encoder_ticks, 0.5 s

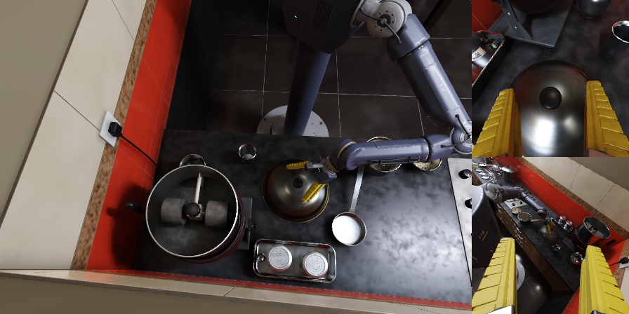R joints 12 115 30 127 -29 60 -61, 320 -211 649, 24 84 -49, 97 -18 17, 110. L joints 29 66 -48 121 -146 54 10, 554 318 89, 59 -36 -72, -50 -87 2, 110. Camera 892 401 1157, -24 -29 -93, -66 75 -7
2186,3354,2388,3490,1713,2732,1353,110,2384,2801,1500,3429,388,2658,2164,110

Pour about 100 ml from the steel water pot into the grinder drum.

2185,3354,2389,3490,1713,2731,1353,110,2387,2921,1522,3484,549,2570,2137,110
